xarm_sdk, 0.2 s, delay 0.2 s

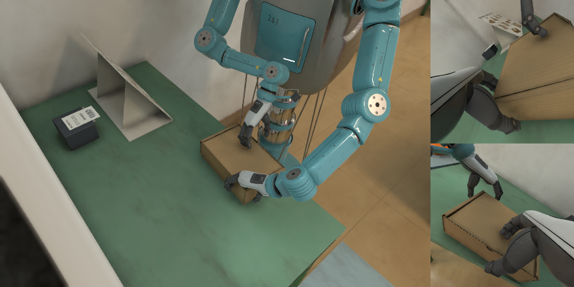R 364 107 92, -1 21 -98, 97 -23 -6, 64, tips 15 7 125, 21 87 125, 4 86 125. L 537 186 46, 3 -22 -97, -27 94 -22, 70, tips 15 -5 125, 21 -89 126, 4 -90 126. Base. Camera 1000 457 849, -51 -43 -74, -66 75 2
right.set_servo_cartesian([363.5, 107.1, 92.4, -176.4, -11.9, 75.9])
right.set_gripper_position(569)
right.move_thumb(14.9, 7.3, 124.5)
right.move_index(20.7, 86.7, 125.2)
right.move_middle(3.9, 86.4, 125.4)
left.set_servo_cartesian([537.4, 185.6, 46.2, -167.1, -1.9, -164.4])
left.set_gripper_position(617)
left.move_thumb(15.1, -4.7, 124.9)
left.move_index(21.0, -89.1, 125.5)
left.move_middle(4.3, -89.7, 125.6)
base.move(0.0, 0.0, 0.0)

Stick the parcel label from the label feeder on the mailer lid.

right.set_servo_cartesian([367.0, 94.3, 135.1, -177.4, -10.5, 77.6])
right.set_gripper_position(573)
right.move_thumb(15.1, 7.2, 124.5)
right.move_index(20.6, 86.5, 125.2)
right.move_middle(4.9, 87.5, 125.8)
left.set_servo_cartesian([555.7, 213.1, 114.8, -167.1, -1.8, -163.4])
left.set_gripper_position(620)
left.move_thumb(15.2, -5.4, 124.8)
left.move_index(20.9, -88.4, 125.5)
left.move_middle(4.3, -89.9, 125.6)
